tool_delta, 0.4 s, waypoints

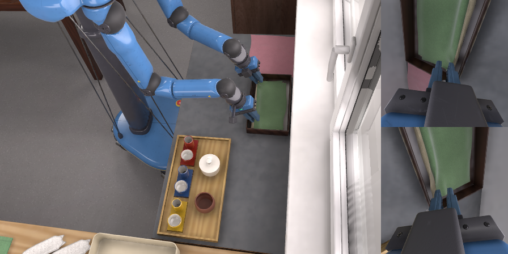R 61 1423 907, 47 88 -8, 87 -47 -14, 14. L 94 1423 1105, 46 88 -8, -87 47 14, 14. Base. Camera 1479, -12 84 52, 99 14 0

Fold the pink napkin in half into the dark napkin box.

R500507482500500500503 L500494482 B500500500
